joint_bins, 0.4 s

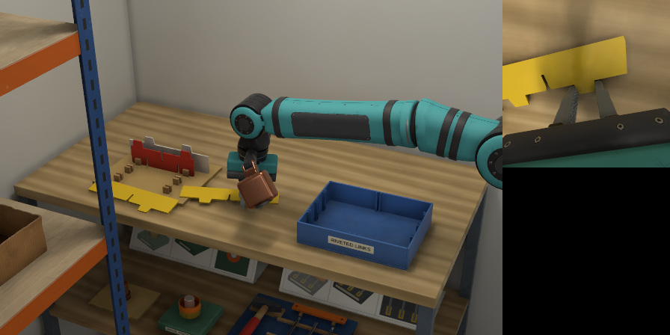R joints 4 30 69 0 78 -113, 960 -64 13, 5 -1 -100, -94 -33 -5, 28. Camera 313 1312 944, 37 -79 -48, -91 -42 -2

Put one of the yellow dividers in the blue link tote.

128 128 126 128 130 128 1
